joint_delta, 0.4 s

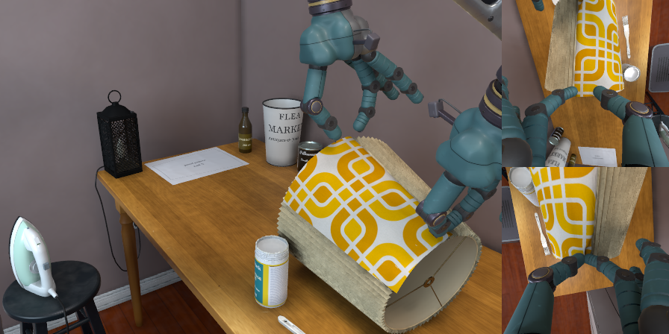R joints 19 56 -7 56 9 60 -22, 874 -416 284, 15 33 -93, 99 -11 11, 0, tips 0 -15 230, 37 124 232, 0 8 232, -37 125 232. L joints -18 62 9 57 -27 60 26, 878 -155 400, 17 -13 -98, -97 13 -18, 36, tips 0 33 232, 37 -164 206, 0 -31 234, -37 -164 206. Torso joints 233. Camera 218 -771 662, 52 77 -38, 83 -56 0

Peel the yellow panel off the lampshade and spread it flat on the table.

Rt500522490i500500500m500469483r500500500 L505512498493500494495499t500500500i500500501m500500500r500500500
